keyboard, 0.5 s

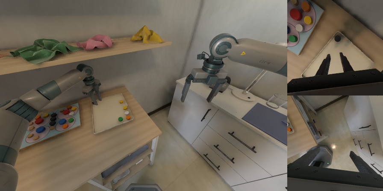R 277 345 372, 0 100 0, 100 0 -1, 128. L -356 520 537, -1 100 -1, 27 1 96, 40. Base. Camera 585, 0 65 76, 100 0 0

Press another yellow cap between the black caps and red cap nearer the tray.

L> d108 f6 w34 q3
